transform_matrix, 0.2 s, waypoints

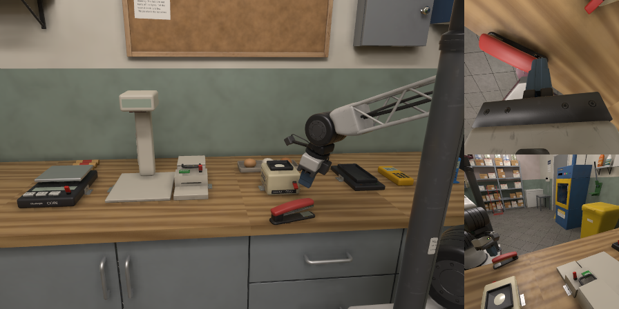R 375 253 111, 25 18 -95, 76 -65 8, 0. Camera -539 572 491, 95 -9 -30, -10 -100 0
matrix: 0.600 0.760 0.251 0.375 0.742 -0.645 0.179 0.253 0.298 0.078 -0.951 0.111; gripper: 0.000

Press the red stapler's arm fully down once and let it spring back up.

matrix: 0.600 0.760 0.251 0.373 0.743 -0.645 0.179 0.255 0.298 0.079 -0.951 0.106
